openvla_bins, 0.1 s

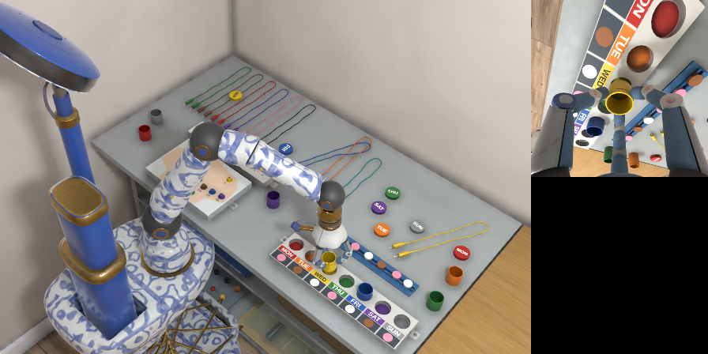R 173 222 1747, 6 70 71, 68 -55 49, 36, tips 0 -26 146, 23 13 146, -23 13 146. Base. Camera 1487, 2 -69 -73

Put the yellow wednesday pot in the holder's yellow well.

129 129 130 127 128 128 39 128 128 128 128 128 128 128 128 128 128 128 128
